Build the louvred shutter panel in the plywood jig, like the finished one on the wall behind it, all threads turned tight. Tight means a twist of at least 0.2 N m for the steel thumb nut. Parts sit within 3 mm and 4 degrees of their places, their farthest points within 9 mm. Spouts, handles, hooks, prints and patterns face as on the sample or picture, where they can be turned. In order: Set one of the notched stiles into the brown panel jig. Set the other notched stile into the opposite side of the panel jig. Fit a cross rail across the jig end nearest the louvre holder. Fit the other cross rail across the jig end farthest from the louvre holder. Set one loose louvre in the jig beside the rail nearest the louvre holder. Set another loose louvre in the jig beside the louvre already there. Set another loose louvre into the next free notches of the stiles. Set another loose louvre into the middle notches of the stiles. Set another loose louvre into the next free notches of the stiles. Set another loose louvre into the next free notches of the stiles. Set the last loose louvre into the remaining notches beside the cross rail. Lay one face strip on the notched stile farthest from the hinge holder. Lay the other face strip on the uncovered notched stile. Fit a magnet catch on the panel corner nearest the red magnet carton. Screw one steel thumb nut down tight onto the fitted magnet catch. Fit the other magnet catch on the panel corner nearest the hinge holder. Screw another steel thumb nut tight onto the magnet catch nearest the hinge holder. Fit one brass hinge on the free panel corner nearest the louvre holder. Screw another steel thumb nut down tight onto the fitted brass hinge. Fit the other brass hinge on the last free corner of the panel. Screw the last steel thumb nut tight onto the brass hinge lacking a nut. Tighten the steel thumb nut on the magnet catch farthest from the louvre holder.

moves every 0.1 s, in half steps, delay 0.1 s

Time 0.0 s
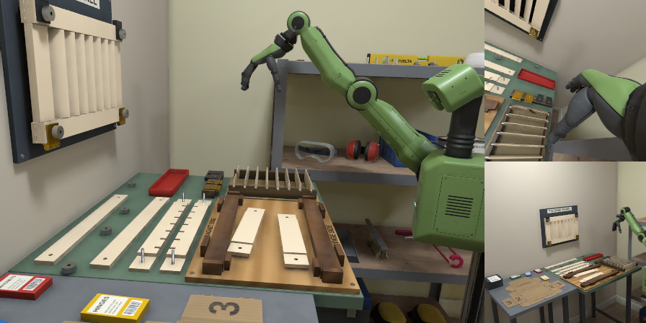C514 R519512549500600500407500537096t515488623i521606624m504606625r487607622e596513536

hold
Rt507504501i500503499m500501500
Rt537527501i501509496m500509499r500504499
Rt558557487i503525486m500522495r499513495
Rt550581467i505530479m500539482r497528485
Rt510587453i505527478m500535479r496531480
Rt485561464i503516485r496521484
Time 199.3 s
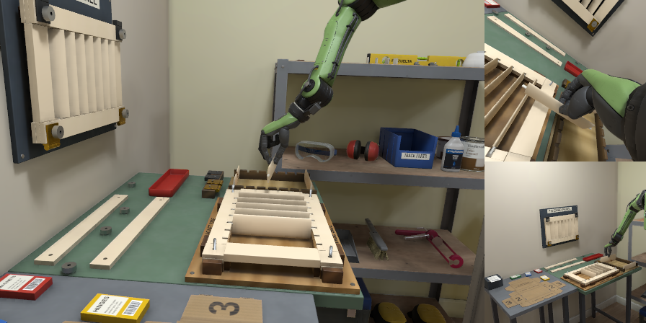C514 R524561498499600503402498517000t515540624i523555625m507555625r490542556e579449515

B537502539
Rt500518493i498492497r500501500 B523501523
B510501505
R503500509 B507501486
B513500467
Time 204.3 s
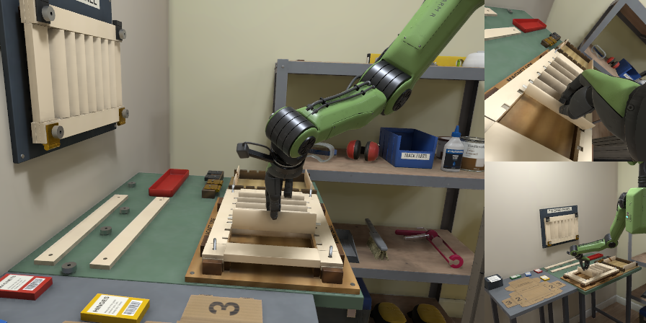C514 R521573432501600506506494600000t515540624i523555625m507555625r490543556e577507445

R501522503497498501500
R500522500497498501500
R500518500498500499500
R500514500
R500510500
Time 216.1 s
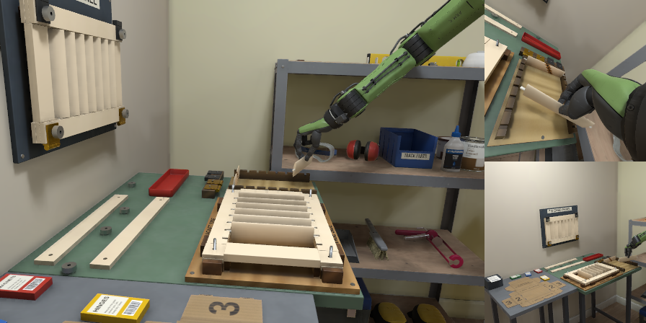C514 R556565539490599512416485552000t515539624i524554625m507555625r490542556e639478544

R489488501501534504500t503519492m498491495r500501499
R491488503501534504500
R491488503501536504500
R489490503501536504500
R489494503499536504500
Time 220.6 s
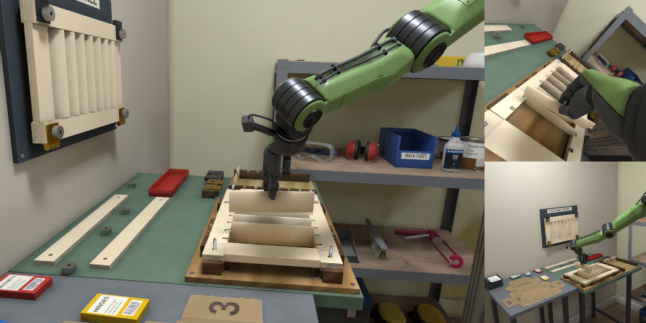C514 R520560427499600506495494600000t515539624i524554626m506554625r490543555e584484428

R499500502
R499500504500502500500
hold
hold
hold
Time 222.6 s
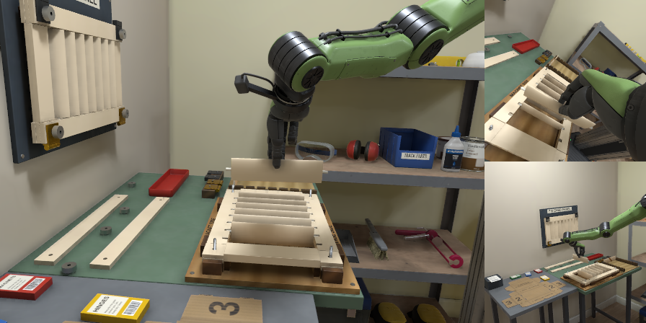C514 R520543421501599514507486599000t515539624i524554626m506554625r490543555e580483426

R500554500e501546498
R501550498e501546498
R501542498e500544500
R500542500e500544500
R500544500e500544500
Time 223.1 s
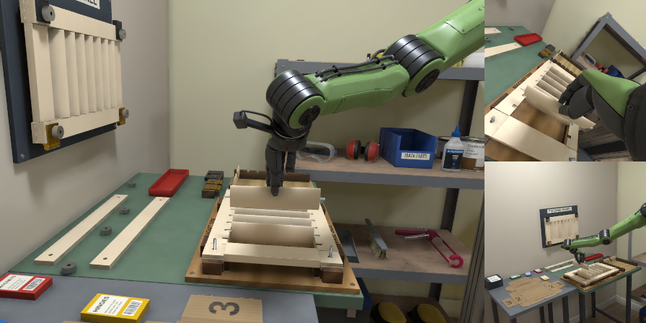C514 R520556421501599513507487599000t515539624i524554626m506554625r490543555e580496426

R500544500t502518493m500493497e500544500
R500544500e500544500
R500544500e500544500
R500540500e499544502
R500528500e499540504
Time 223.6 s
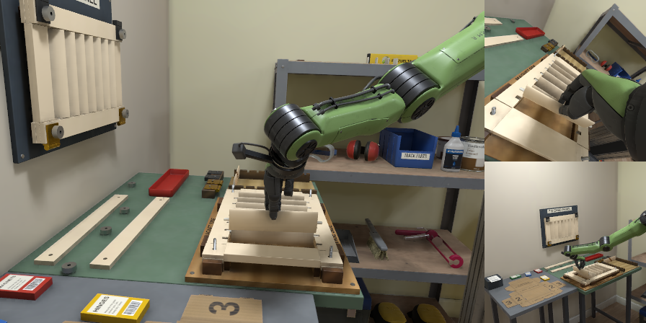C514 R520569421501599514507486599000t515539624i524554626m507555625r490543555e580508426

R500514500e499524502
hold
hold
hold
hold
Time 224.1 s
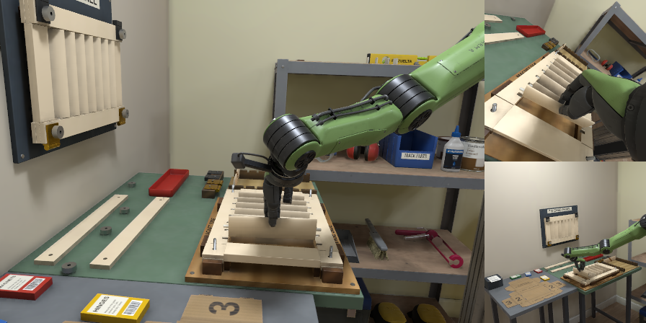C514 R520572421501599514507486599000t515539624i524554626m507555625r490543555e580513427

hold
R500504500498506499500
R502510501497510501500
R502516501497508501500
R501522503497504501500
R499522502496502501500
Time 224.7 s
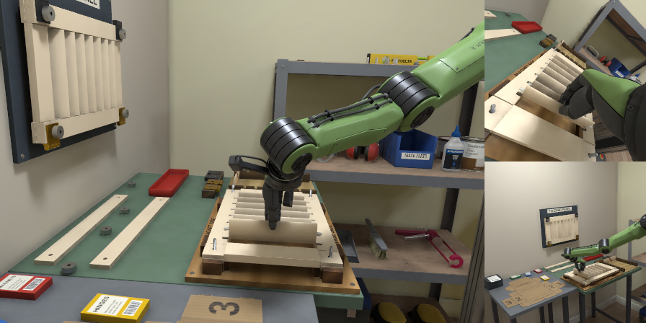C514 R520574421501599513512487598000t515539624i524554626m507555625r490543555e580512424

R502522501
R502516501
R500514500497500501500
R500510500
R500506500498500499500
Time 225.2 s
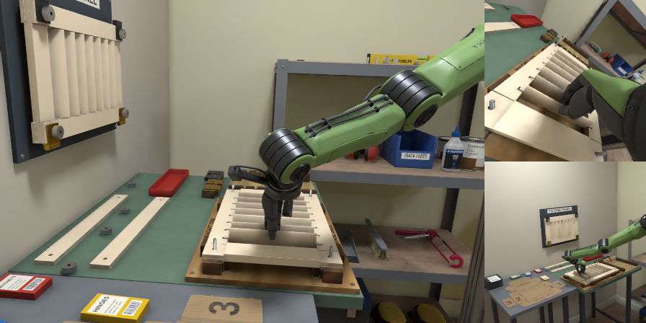C514 R520579422501599510513490599000t515539624i524554626m507555625r490543555e580511422

hold
R500500500
Rt503518493m499492496
hold
Rt502514495i498491496m499494497
Rt501505499i499497499m500498499
Rt500499500i500501500m500501500
Rt500498500i500502500m500502500
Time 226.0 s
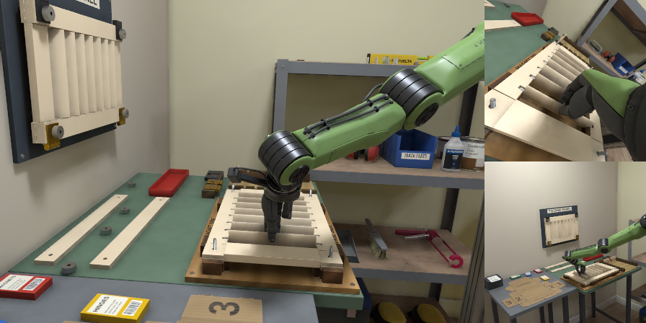C514 R520580422501600509513491599001t515538625i524554626m506555625r490543555e580511422

Rt500497500i500503500m500503500
Rt500496500i500504500m500504500
Ri500505500m500504500r500498504
Rr500497506
Rr500497507
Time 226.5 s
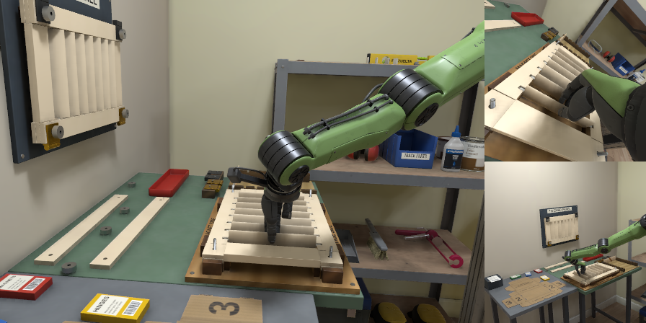C514 R520580422501600509513491599011t515534625i524559626m506560625r490543556e580511422

Rr500499506
Rr500500504
Rr500500503
hold
Rr500500501
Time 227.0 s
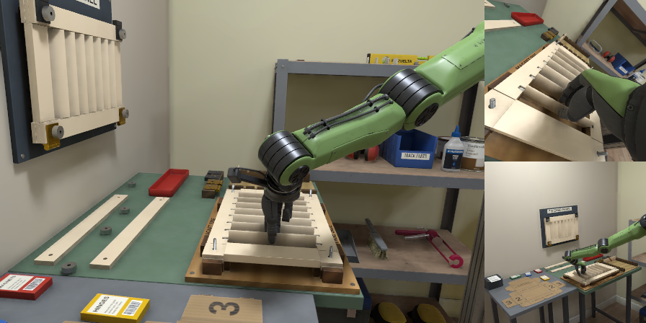C514 R520580422501600509513491599013t515533625i524561626m506561625r490540566e580511422

hold
Rt500497500i500503500m500503500
R500488500503500499500t500488500i500512500m500512500
R501474496503498497500t500483500i500517500m500517500
R500460485504488495500
R502456473501476492500
R505466464498468493500
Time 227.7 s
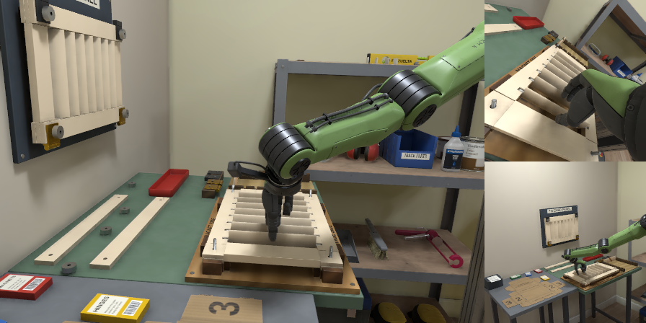C514 R520575420503599511509489599043t515518625i524576626m506576625r490540566e580512423

R507480458496466494500
R510492455495464496500
R512498456495464496500
R518502456495464496500
R522502457495464496500
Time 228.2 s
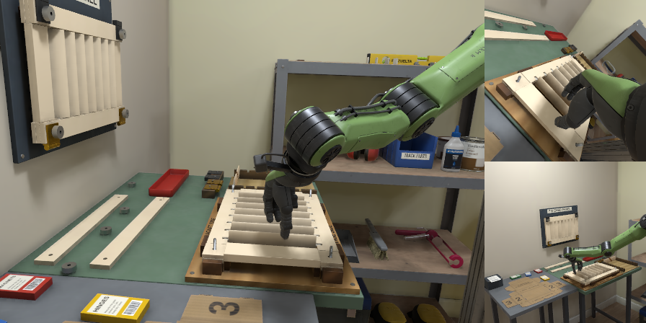C514 R522570409505599509477492597048t515515625i524578626m506578625r490540566e583518428

R527500456495464496500
R529498457495464496500
R534500459495464496500
R536500459496464494500
R538498460496464494500
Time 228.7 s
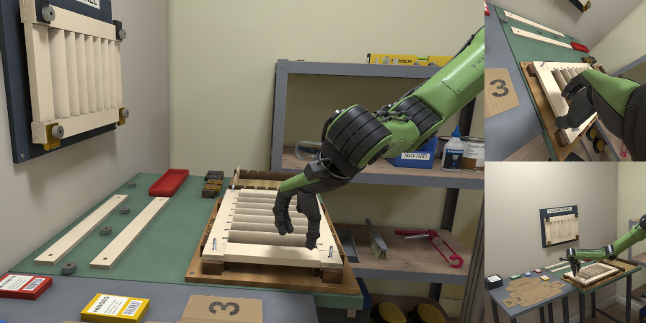C514 R530570398505600506445498584048t515515625i524578626m506578625r490540566e587524432

R537498457496464494500
R534498459495464496500
R532500460495464496500
R530500459494464498500
R528500459494464498500
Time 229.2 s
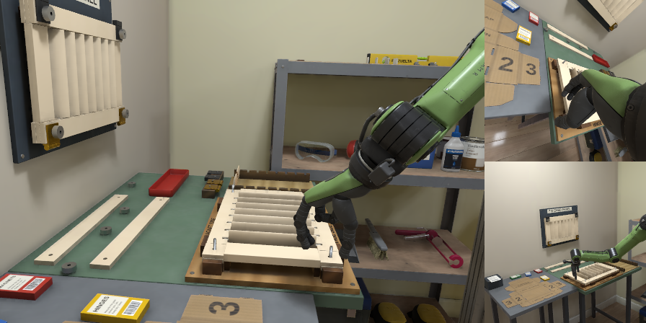C514 R539569387508600504420504560048t515515625i524578626m506578625r490540566e592530434

R526500458494464498500
R528500459494464498500
R528500459494464498500
R526500458496464499500
R529500457496464501500
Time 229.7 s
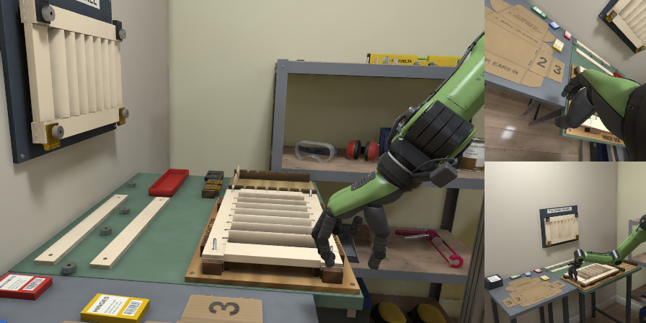C514 R546569376508600502405507529048t515515625i524578626m506578625r490540566e596533435

R529500457496464501500
R529500455496464501500
R532502453496462501500
R532500453497464501500
R532500452497464501500
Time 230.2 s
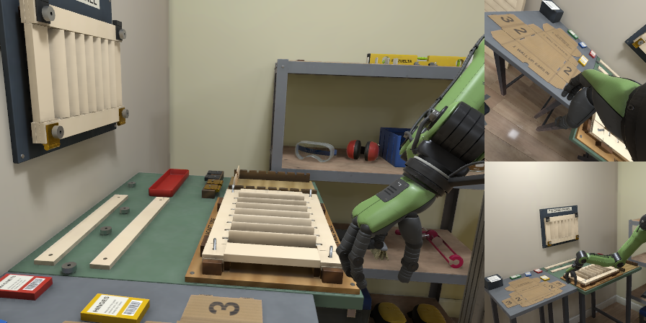C514 R554569364507600501400507494048t515515625i524578626m506578625r490540566e600537433

R533500450497464503500
R535502448497464503500
R537500445497464503500
R537500443497464503500
R540500441496464505500
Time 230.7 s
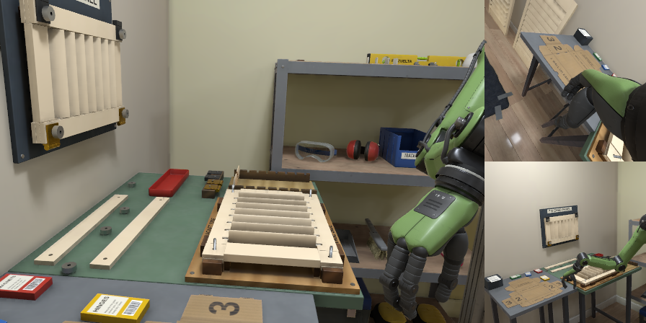C514 R562569350504600501408504461048t515515625i524578626m506578625r490540566e607540427

R540500441496464505500
R534500452499472504500
R526500466499480504500
R514500481499490502500
R504500493500496500500
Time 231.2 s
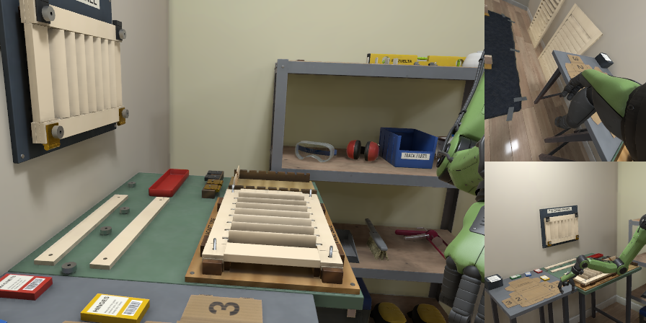C514 R571569337500600500423500436048t515515625i524578626m506578625r490540566e613541420

hold
hold
hold
B497500493
B492500481
R501498504 B485500466
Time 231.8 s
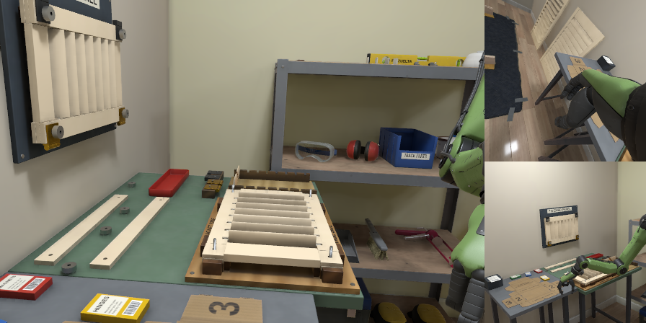C514 R571569336500600500424500435048t515515625i524578626m506578625r490540566e613541420

R499496508 B480501453
B475501442
B472502435
R502500501 B470502430
R499500502500502500500 B468502427
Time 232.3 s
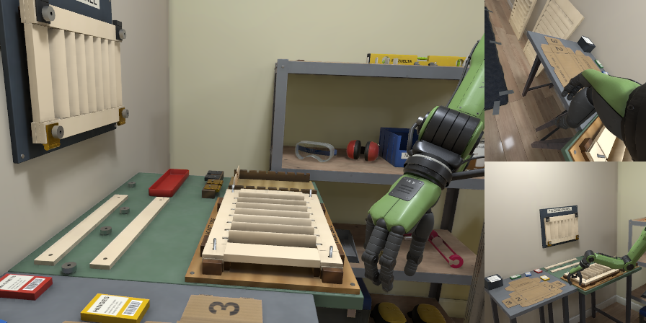C514 R558569372500600500413500450048t515515625i524578626m506578625r490540566e615541446

B468502427
B469502427
B471502432
B473502440
R501500496 B478501450
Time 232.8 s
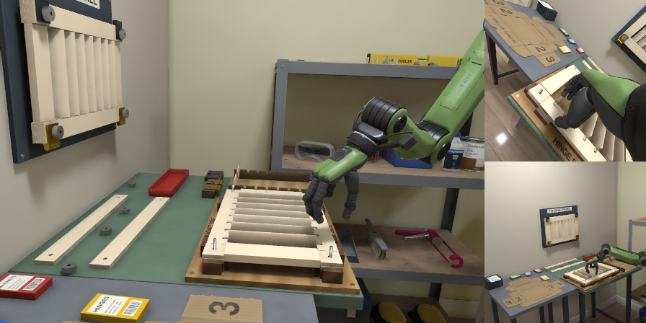C514 R550569428500600500403500477048t515515625i524578626m506578625r490540566e625541483

B483501461
B488501474
R497500497500498500500 B494500487
R499500496 B502500493
B512500486
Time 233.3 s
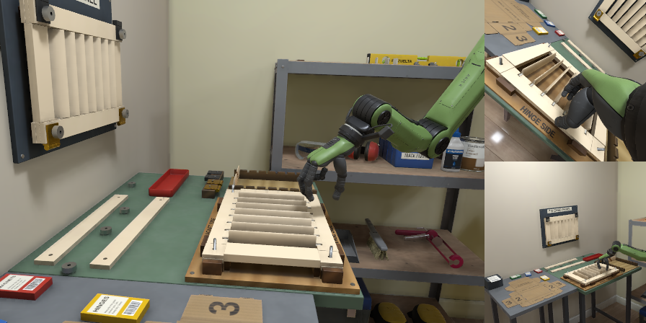C514 R553569454500600500401500489048t515515625i524578626m506578625r490540566e634541500

B522500472
R496504501 B532499457
R495504503 B540498445
R497502503500500500500 B547498437
B552497432
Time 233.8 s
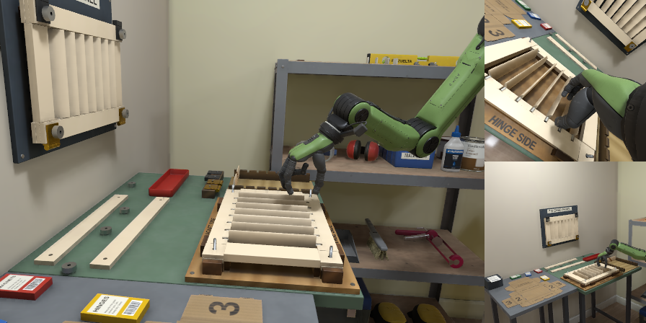C514 R540569467500600500400500501048t515515625i524578626m506578625r490540566e626541502

B555496426
B557496424
B556496427
B554496430
B549497435
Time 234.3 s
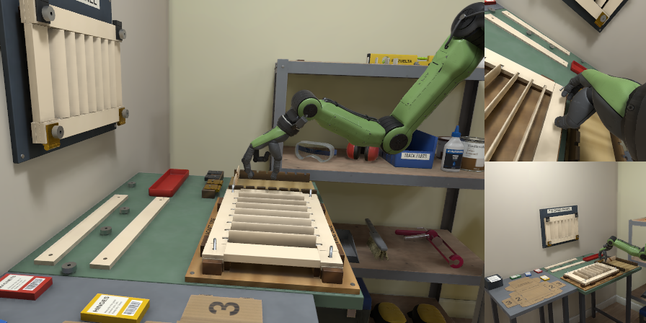C514 R518569500500600500404500527048t515515625i524578626m506578625r490540566e611541512

B543497445
B535498455
B526499467
R503498499 B516499481
B507499494
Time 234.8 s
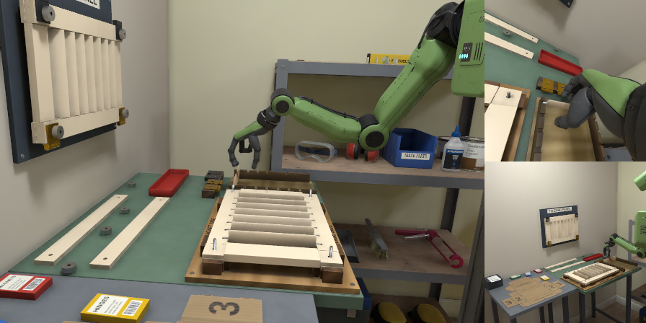C514 R507570528500600500411500546048t515515625i524578626m506578625r490540566e601541521

R503496497 B506499509
R503496499 B514500525
R496500499 B526500542
B535501556
R490506497 B540502566
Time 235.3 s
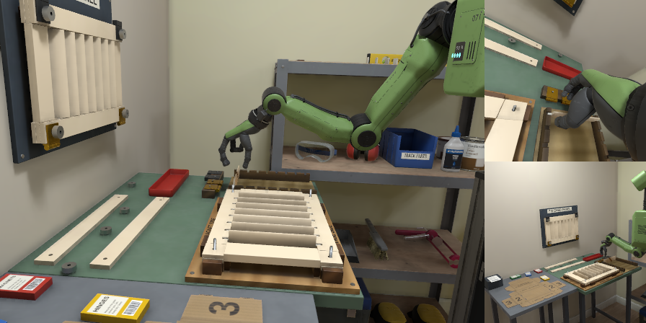C514 R498568520499600500409499541048t515515625i524578626m506578625r490540566e590541517

R497500495 B543503572
B544503571
R503498499500500500500 B541502566
B536502558
B528501547
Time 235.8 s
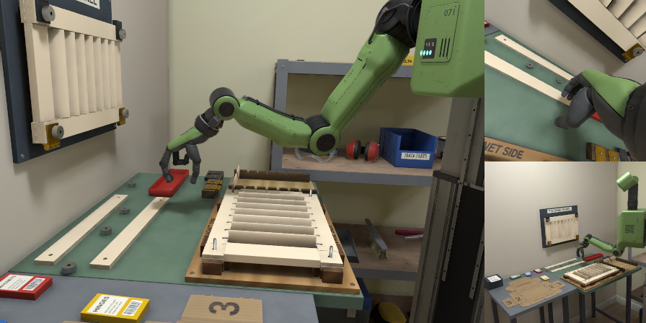C514 R463569475500600499402500517048t515515625i524578626m506578625r490540566e554541495

B519501532
R505496504 B508500514
hold
R504498506
hold
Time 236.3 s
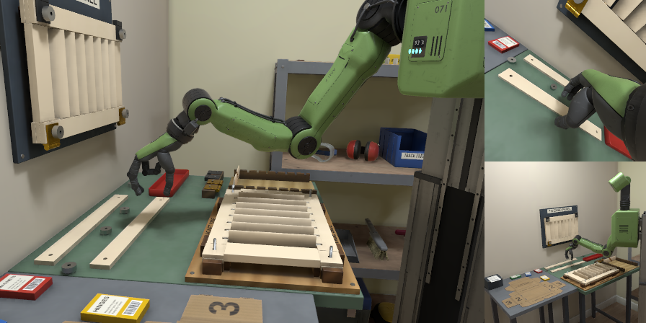C514 R453569455500600500400500507048t515515625i524578626m506578625r490540566e542541485

R499500497500500500500
hold
hold
hold
R490476499t500493500i500507500m500507500
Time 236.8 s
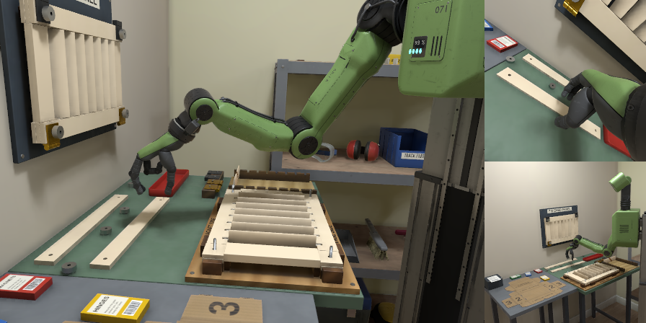C514 R453569456500600500400500508048t515515625i524578626m506578625r490540566e542541485

R478452495500502500500t500485500i500515500m500515500
R470430495500504500500t500482500i500518500m500518500
R466418495503504499500
R463410497
R465412497500504500500
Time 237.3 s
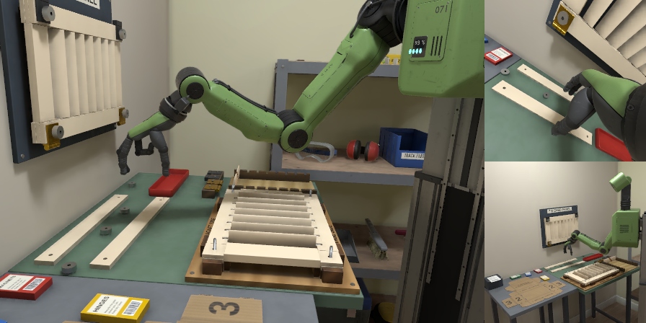C514 R448555455500600500401500510084t515498625i524596626m507596625r490540566e534535482

R473426498
R482446498
R492472499
R497492501
hold
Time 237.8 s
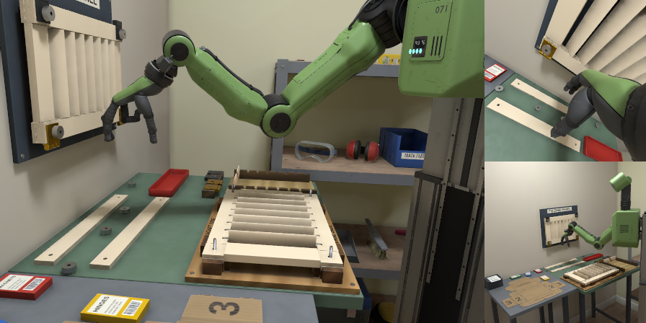C514 R441538454500600500401500512087t515496625i524598626m507598625r490540566e524527478

R500500500
hold
R500506500e500508500
R500520500e500520500
R500534500e500532500
R500544500e502540501
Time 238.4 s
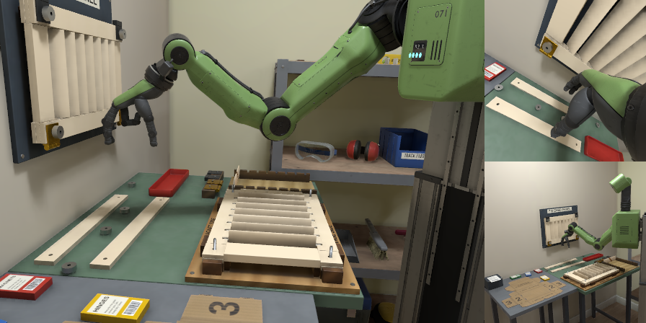C514 R441541454500600500401500512087t515496625i524598626m507598625r490540566e524529478

R501552498e504546501
R501548498e502544501
R500540500e500540500
R500538500e500538500
R500536500e500538500
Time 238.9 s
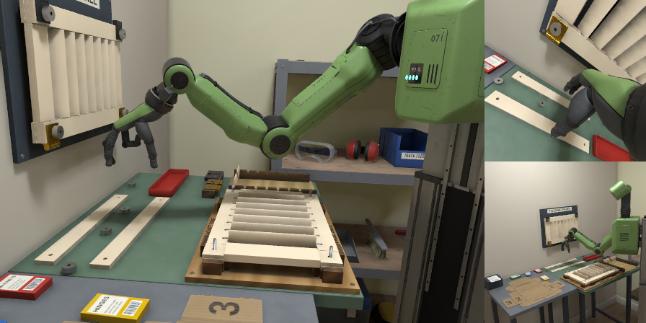C514 R441554454500600500401500512087t515496625i524598626m507598625r490540566e525540478

R500538500e500540500
R500540500e500542500
R500540500e500542500
R500540500e500542500
R500540500e500542500
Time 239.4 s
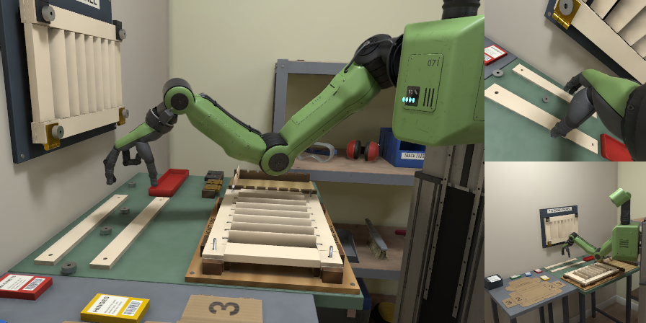C514 R441565454500600500401500512087t515496625i524598626m507598625r490540566e524551478

R500542500e500542500
R500538500e498540499
R500528500e496536499
R501512498e496520499
hold
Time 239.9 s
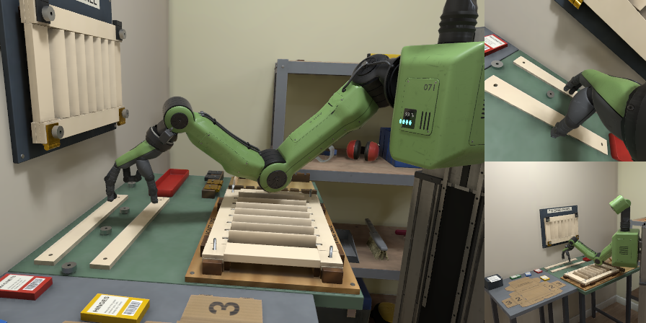C514 R441575454500600500401500512087t515496625i524598626m507598625r490540566e524562478

hold
hold
hold
R522494497501498498500
R546486494502496494500
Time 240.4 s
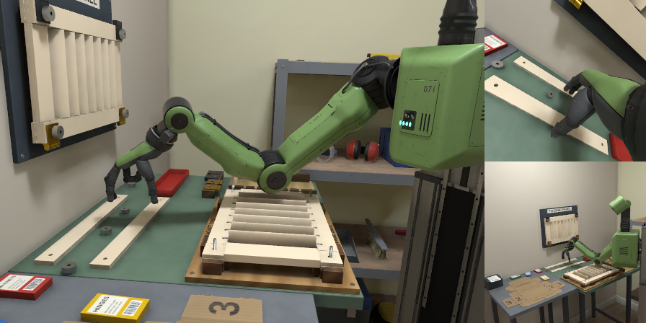C514 R442574454500600500401500512087t515496625i524598626m507598625r490540566e524563478

R553486492504494493500
R541492490504494495500
R502508494503496497500
R463522503
R444528505
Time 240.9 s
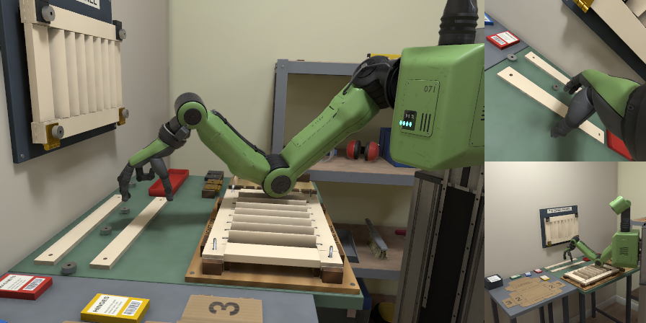C514 R449573453504600503400504507087t515496625i524598626m507598625r490540566e526565478

R440528504
R442524504499500502500
R442522504499500504500
R441524506499500504500
R441526506499500504500
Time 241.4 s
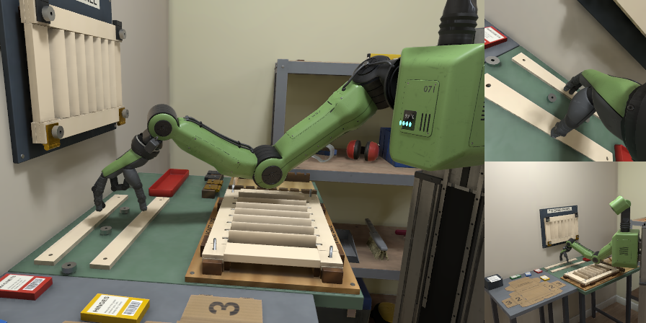C514 R433580454504600503400503507087t515496625i524598626m507598625r490540566e520559475

R441526506498498506500
R444524505
R456520505499500504500
R469514505499500504500
R484506503499500504500
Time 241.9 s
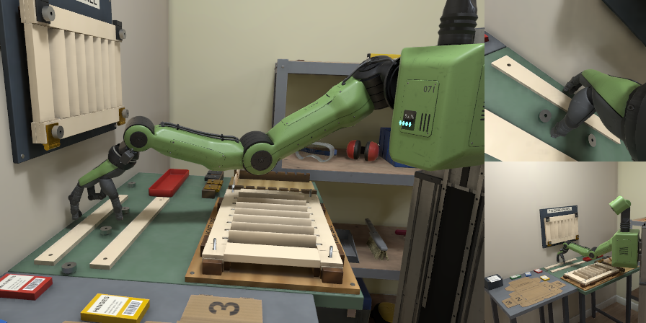C514 R419587455501600501400501506087t515496625i524598626m507598625r490540566e514550472

hold
R500500500
hold
R499502502
R499514502
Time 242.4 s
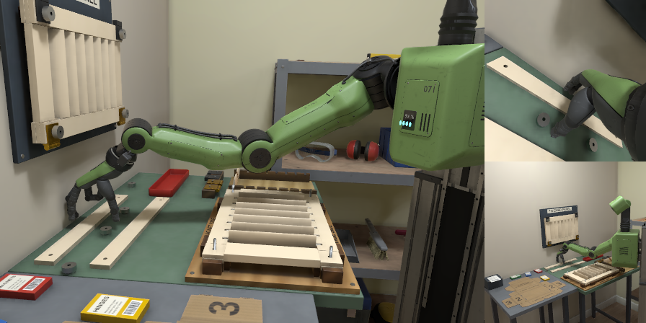C514 R417587456500600501400500507087t515496625i524598626m507598625r490540566e513548472

R501526504
R501528503
R499520502
R500510500
hold
